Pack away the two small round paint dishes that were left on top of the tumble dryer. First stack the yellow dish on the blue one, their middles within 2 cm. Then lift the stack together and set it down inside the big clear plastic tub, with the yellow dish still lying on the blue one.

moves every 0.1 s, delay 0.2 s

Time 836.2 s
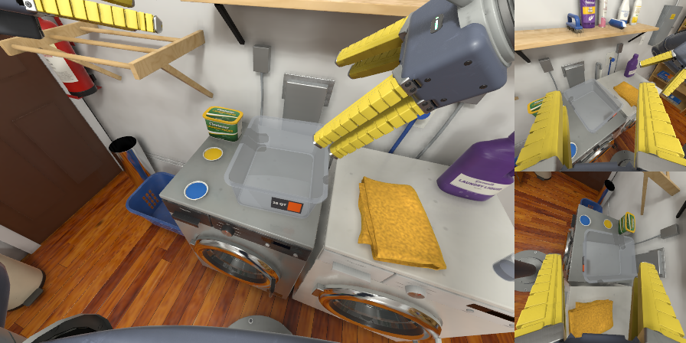C548 R527536315453572550533462586110e623535318 L463513333579531554560483422110e355555310

hold
L499508505500499501500
L497520513500498502500
L495532521499497502500
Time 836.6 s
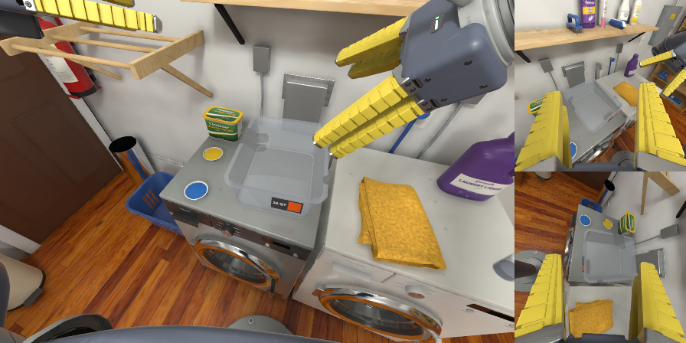C548 R527536315453572550533462586110e623535318 L463514333578531554561484422110e355555310

L494541527499497503500
L494547530500496504500
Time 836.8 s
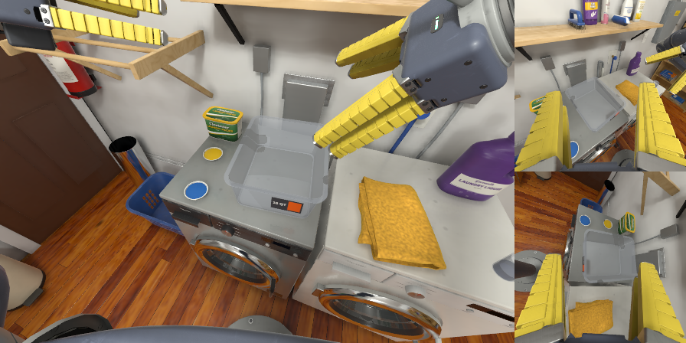C548 R527536315453572550533462586110e623535318 L462520337577532556562484423110e353560307

L493548531500495504500
L493548530499495504500
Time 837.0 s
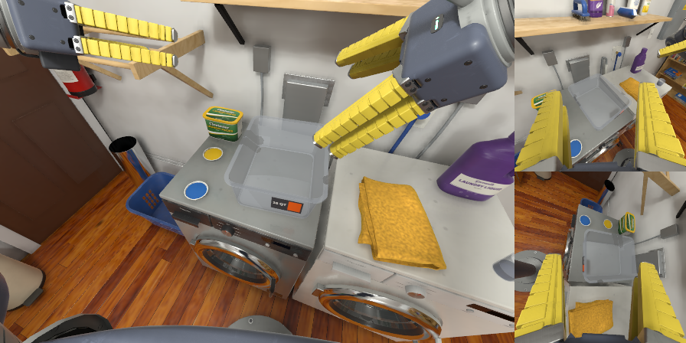C548 R527536315452572550533462586110e623535318 L460530344574535557564486425110e351566304

L493548530499496504500
L493548531499496504500
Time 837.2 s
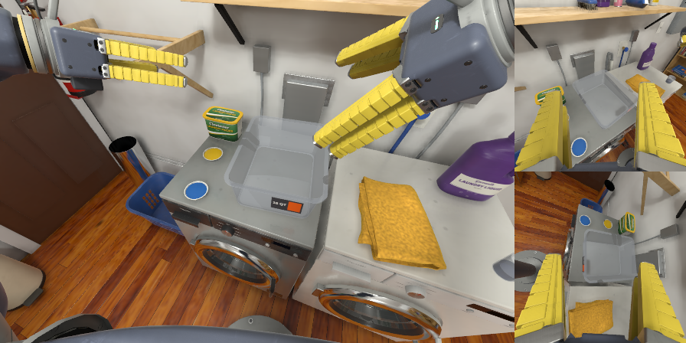C548 R527536315452572550533462586110e624535318 L459540350572537559567487427110e350571300

L493548531499495504500
L493548531499495504500
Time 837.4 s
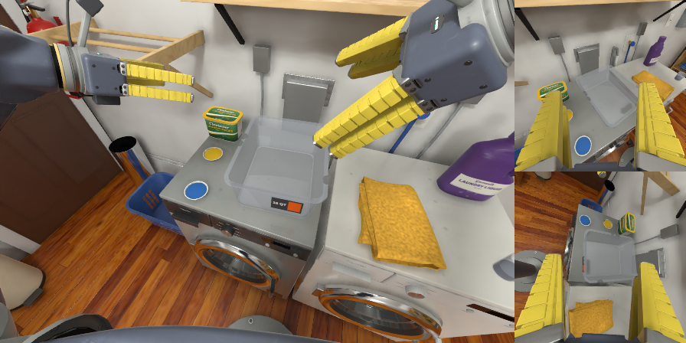C548 R527536315452572550533462586110e623535318 L458550356569539561569488429110e349576298

L493548531499495504500
L493548531499495503500
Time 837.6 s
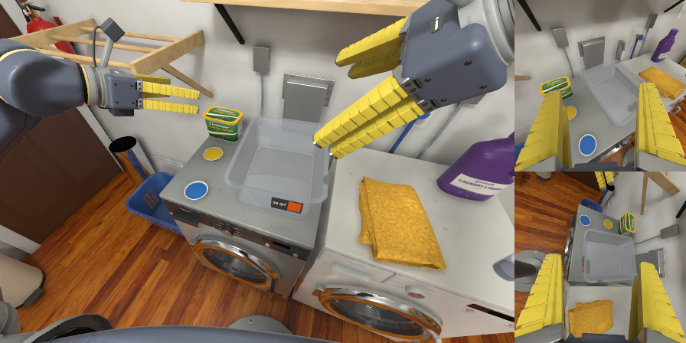C548 R527536315453572550533462586110e623535318 L457557361567541562571489430110e349578297

L493547531499495503500
L493548531499495504500
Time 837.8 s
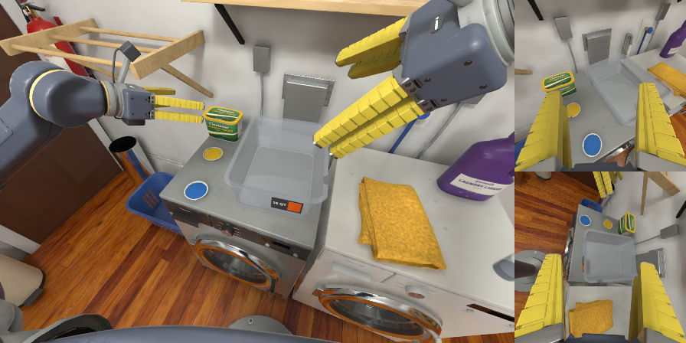C548 R527536315453572550533462586110e623535318 L455570369563543564574491433110e350585295

L493548531499496504500
L494548531499496504500
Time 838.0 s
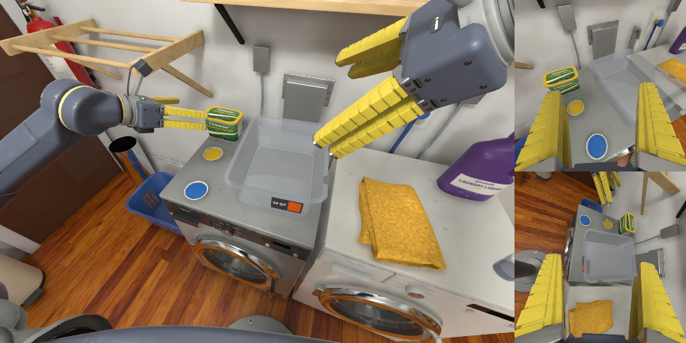C548 R527536315453572550533462586110e623535318 L454577374561545565575492435110e351587294

L493547531499495504500
L493547531499495504500
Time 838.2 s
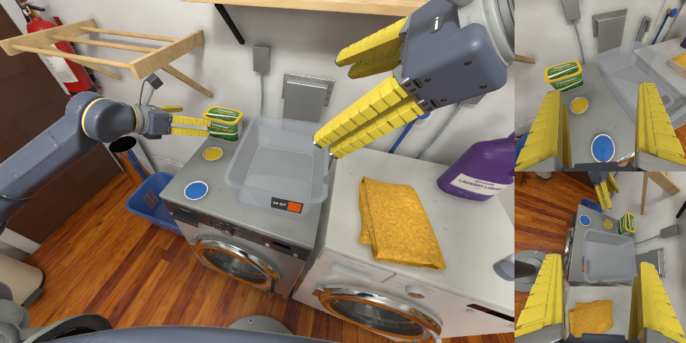C548 R527536315453572550533462586110e623535318 L452590382558548566578494437110e354593294

L493547531498495503500
L494548531498495503500
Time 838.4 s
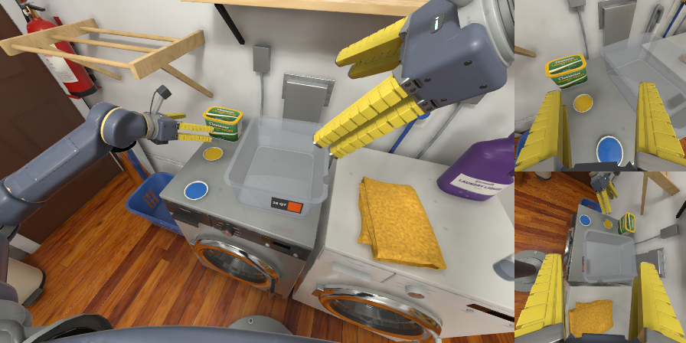C548 R527536315453572550533462586110e623535318 L450600389554550568580495440110e356598295

L494547531499496503500
L494547531499496504500
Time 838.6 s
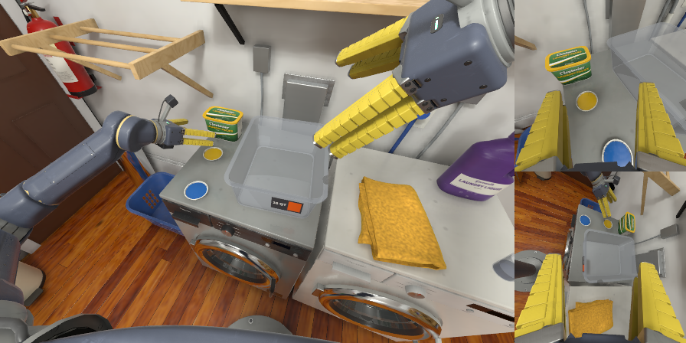C548 R527536315453572550533462586110e623535318 L449610395551552569582496442110e360602296

L493546531498495504500
L494543528498496503500
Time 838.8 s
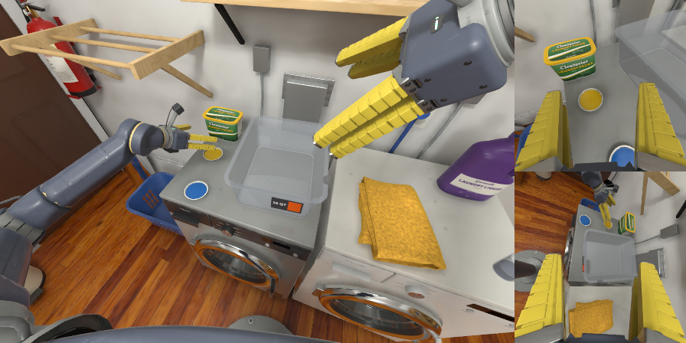C548 R527536315453572550533462586110e623535318 L448618400549553569582497444110e361604296

L495537525499496502500e515511508
L496528520499497502500e513508507
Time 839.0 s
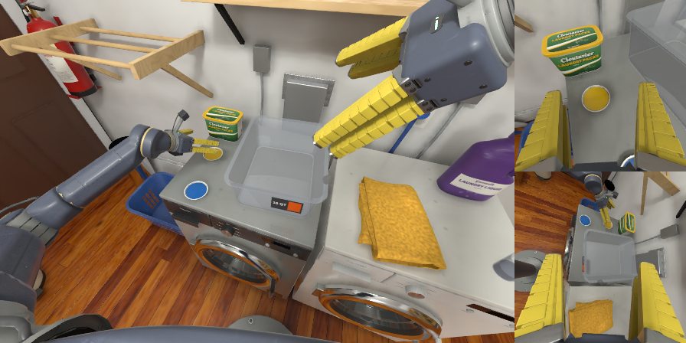C548 R527536315453572550533462586110e623535318 L446629407545556570584499446110e367610299

L497519515e510506506
L499511508500498501500
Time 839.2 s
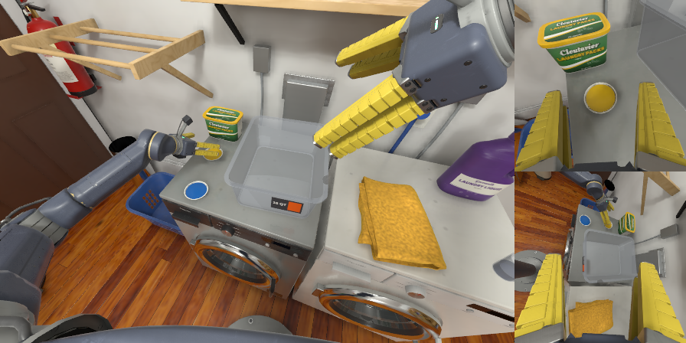C548 R527536315453572550533462586110e623535318 L445636411543557570585499448110e370611300

L499505504
hold
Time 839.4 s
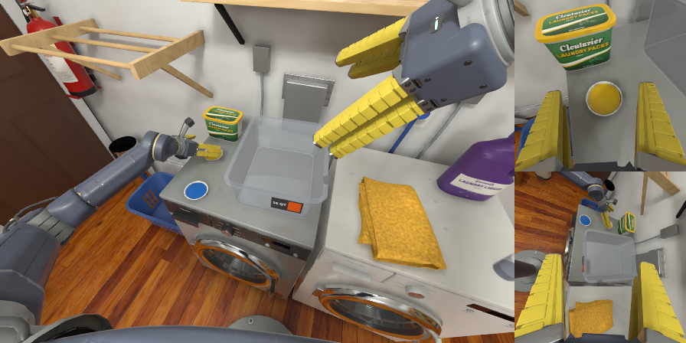C548 R527536315453572550533462586110e623535318 L445639413542557570586500448110e371612301

L500500501
hold
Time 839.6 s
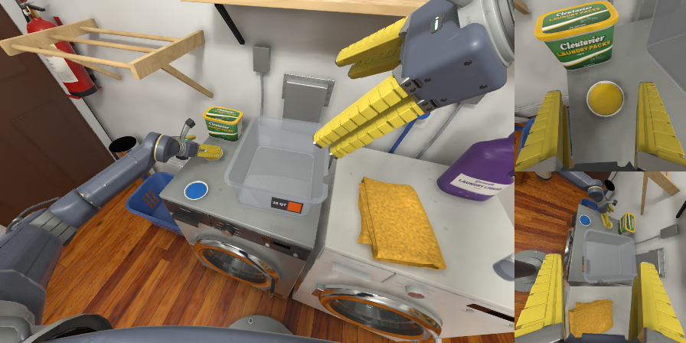C548 R527536315453572550533462586110e623535318 L445639414541557571586500449110e372613301

hold
L501501501
L507509506
L514517512499501500500
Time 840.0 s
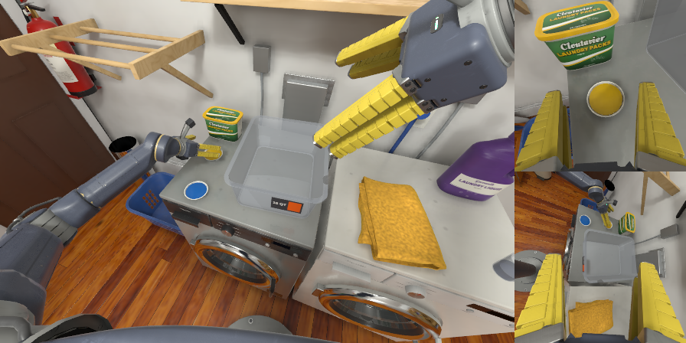C548 R527536315453572550533462586110e623535318 L445639414541557571586500450110e372613301

L515523512
L510524510
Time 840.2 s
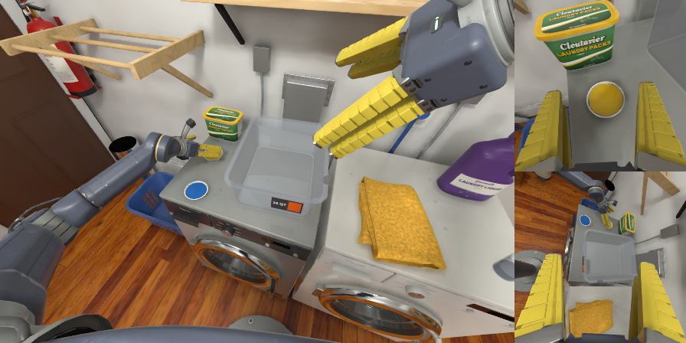C548 R527536315453572550533462586110e623535318 L447642415542558570586500449110e375615303

L505522505
L503517503
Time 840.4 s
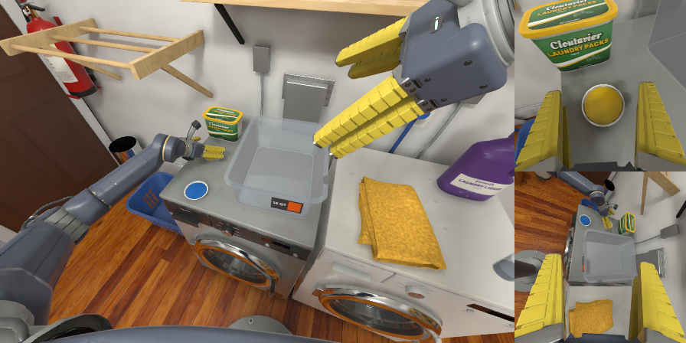C548 R527536315453572550533462586110e623535318 L450647418542558570586500449110e379617305

L500509502
hold
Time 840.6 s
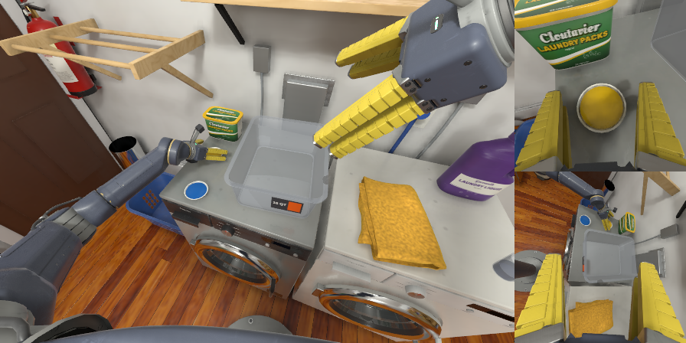C548 R527536315453572550533462586110e623535318 L451650419542558570586499449110e380618305

hold
L500500500500500500460
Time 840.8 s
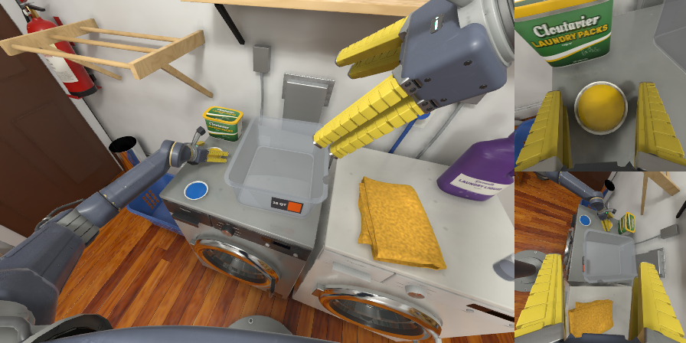C548 R527536315453572550533462586110e623535318 L451653420542558570586500449110e381619305

L500500500500500500460
L500500500500500500460
L500500500500500500460
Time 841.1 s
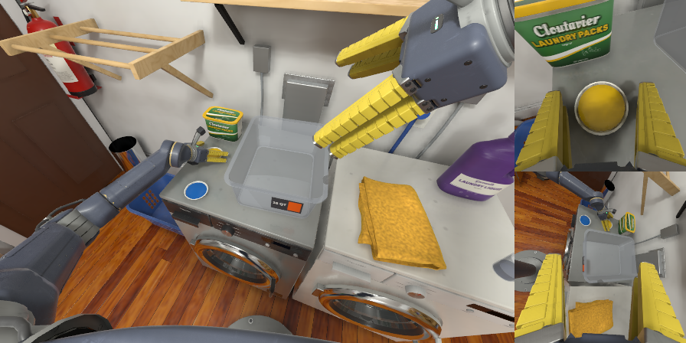C548 R527536315453572550533462586110e623535318 L451653420542558570586500449110e381619305

L500500500500500500460
L500500500500500500460
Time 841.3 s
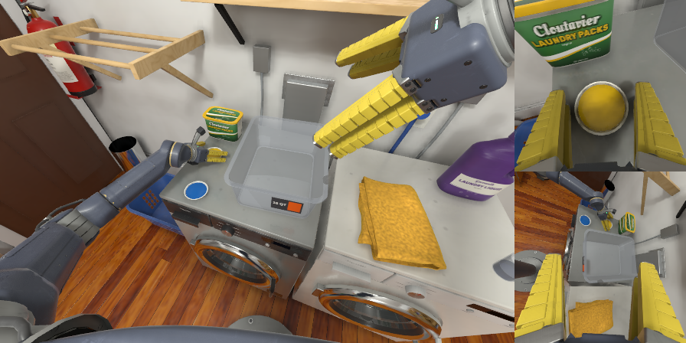C548 R527536315453572550533462586110e623535318 L451652420542558570586500449091e381619305

L500500500500500500490
L500500500500500500490
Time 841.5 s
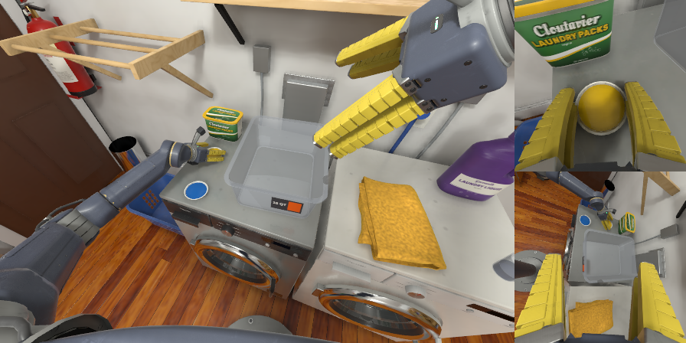C548 R527536315453572550533462586110e623535318 L451652420542558570586500449077e381619305

L500500500500500500490
hold
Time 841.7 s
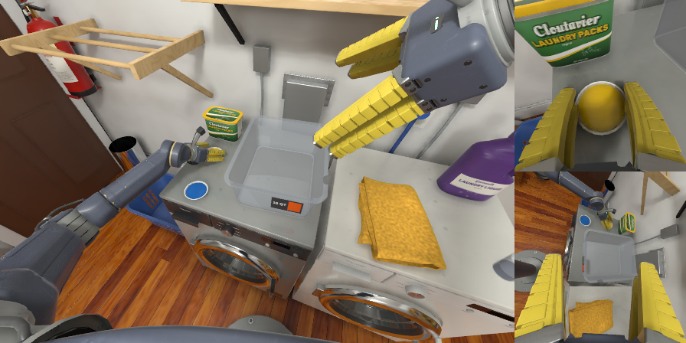C548 R527536315453572550533462586110e623535318 L451652420542558570586499449076e381619305

hold
hold
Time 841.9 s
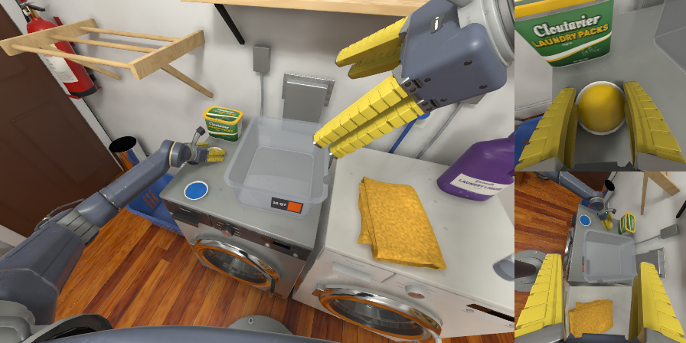C548 R527536315453572550533462586110e623535318 L451652419542558570586499449076e381619305

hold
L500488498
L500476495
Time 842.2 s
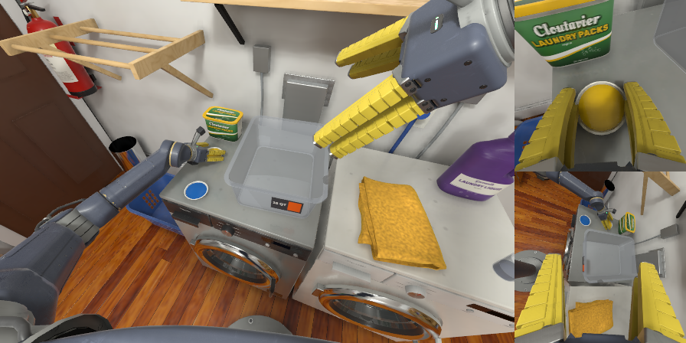C548 R527536315453572550533462586110e623535318 L451652419542558570586499449076e381619305

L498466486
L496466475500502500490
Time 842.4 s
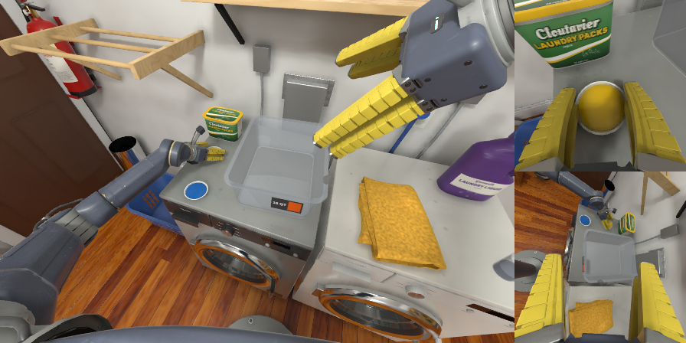C548 R527536315453572550533462586110e623535318 L451648419542558570586500449077e379617305

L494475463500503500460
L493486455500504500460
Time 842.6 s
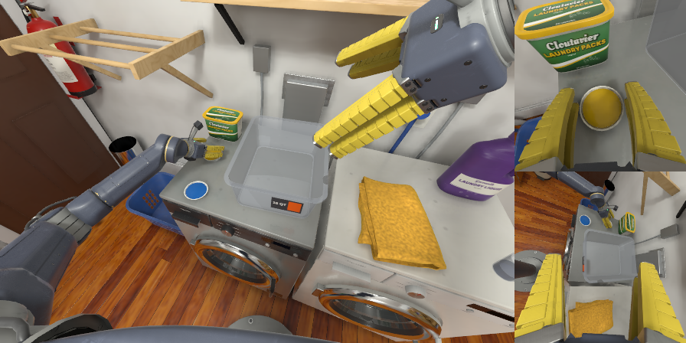C548 R527536315452572550533462586110e623535318 L450642415542558570586500449079e377616304

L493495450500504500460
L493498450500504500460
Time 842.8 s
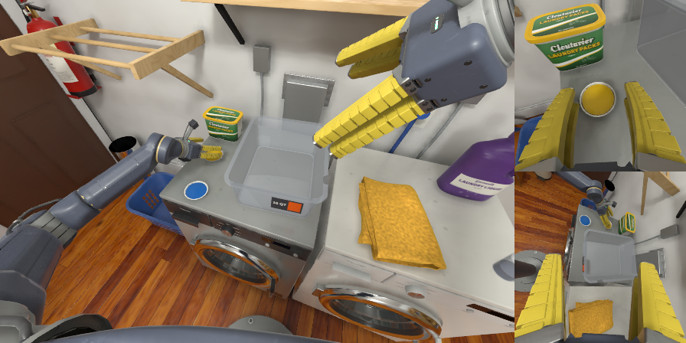C548 R527536315452572550533462586110e623535318 L449637405544558569584500446069e369613298

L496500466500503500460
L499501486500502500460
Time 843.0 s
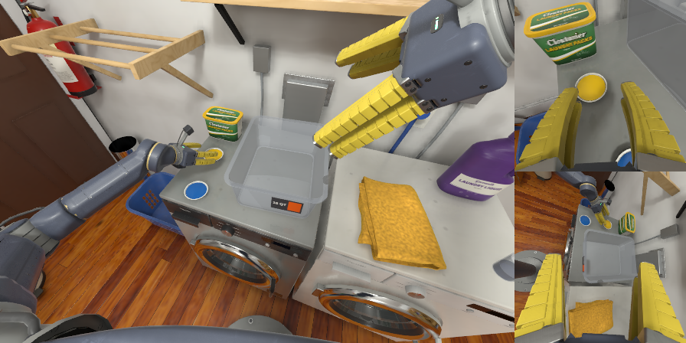C548 R527536315452572550533462586110e624535318 L447636394545558568583501444063e363612291

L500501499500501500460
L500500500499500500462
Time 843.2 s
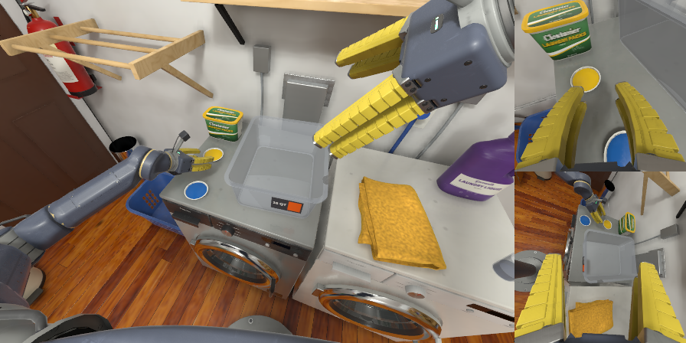C548 R527536315452572550533462586110e624535318 L447636391546558568582501443038e361611288

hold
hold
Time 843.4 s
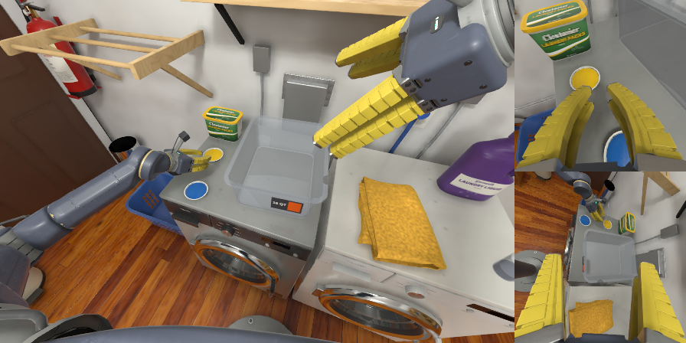C548 R527536315453572550533462586110e624535318 L447636391546558567582501443011e361611288

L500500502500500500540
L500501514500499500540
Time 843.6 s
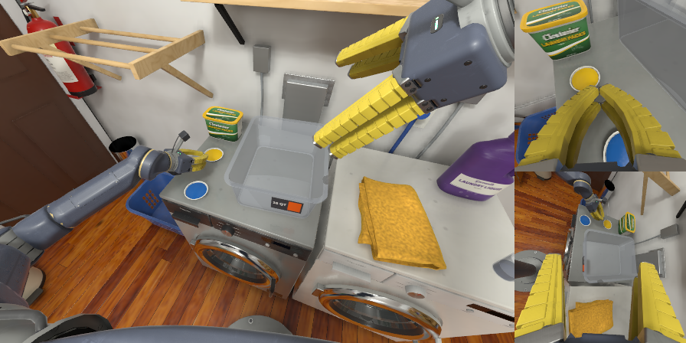C548 R527536315453572550533462586110e623535318 L447636391546558567582500443000e361611288

L500502528500497500540
L500502536500496500540
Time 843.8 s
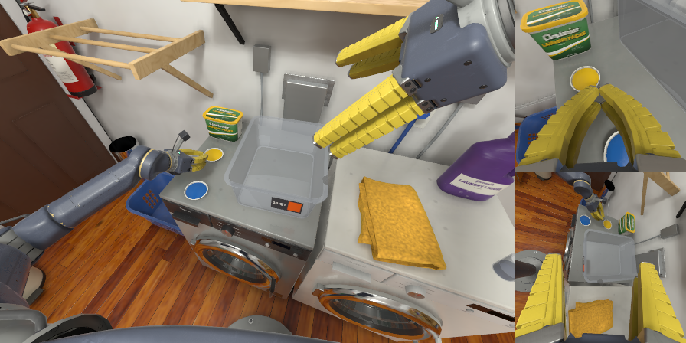C548 R527536315453572550533462586110e623535318 L447636393546558567583500444000e362611290

L500502536500496500540
L500502530500497500540
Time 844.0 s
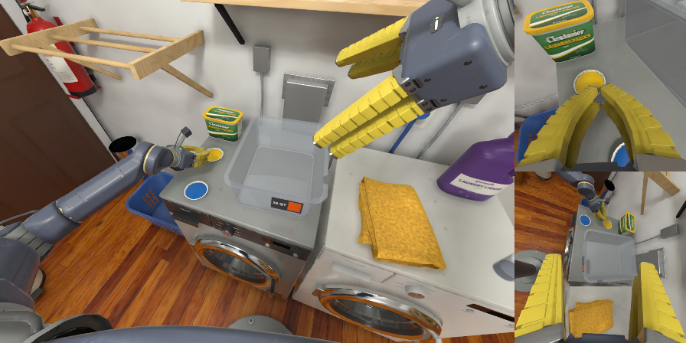C548 R527536315453572550533462586110e623535318 L447637400544558569584500446014e366612294

L500502521500497500540
L500501511500498500540
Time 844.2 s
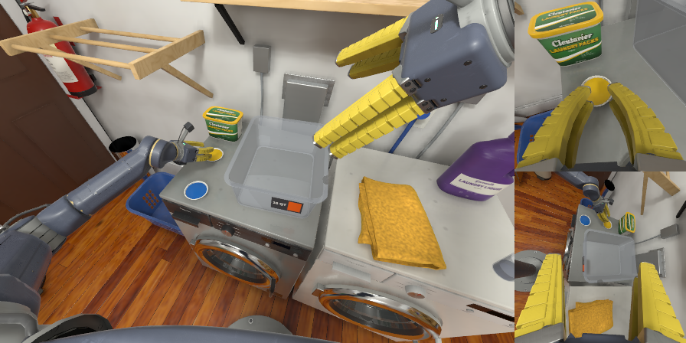C548 R527536315453572550533462586110e623535318 L447637407543558569585500448041e369613298

L500500505500499500540
L499500502500500500540
